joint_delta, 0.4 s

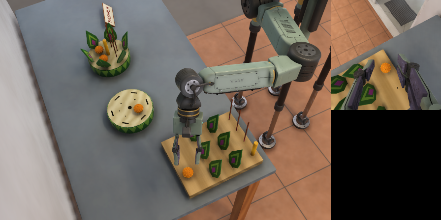R joints -81 99 81 94 112 88 -71, 735 411 888, 28 47 -84, 86 -51 0, 50. Torso joints 554. Base. Camera 933 844 1913, -17 -51 -84, -90 42 -7

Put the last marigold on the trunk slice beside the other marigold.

R498493508507509494495500 B500500500
